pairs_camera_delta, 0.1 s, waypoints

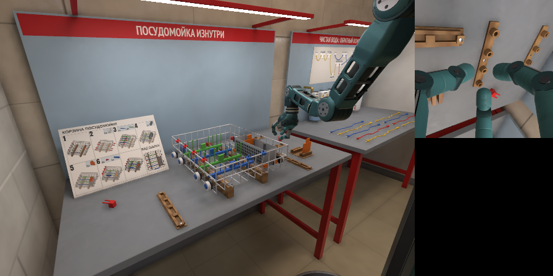R 396 -20 1099, -13 63 76, -19 -77 61, 25, tips 0 -21 152, 18 10 152, -18 11 152. Base. Camera 505, -4 -94 -34

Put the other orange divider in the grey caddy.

position x=+8 y=+2 z=+1 rotation rx=-0.8 ry=+4.8 rz=+3.0 grip=+1 thumb thumb_x=+0 thumb_y=+0 thumb_z=+0 index index_x=+0 index_y=+0 index_z=+0 middle middle_x=-1 middle_y=+0 middle_z=+0 | base forward=+0 left=+0 turn_left=+0.0
